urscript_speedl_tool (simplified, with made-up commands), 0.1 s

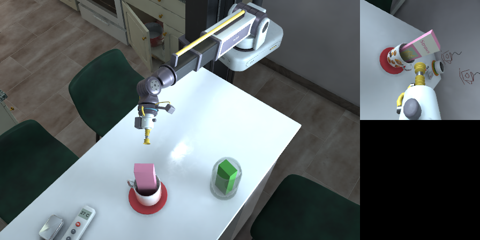R -113 1014 588, -2 34 -94, -34 -89 -31, 40. Camera 1217, 0 83 56, 100 0 0

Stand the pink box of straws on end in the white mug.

halt
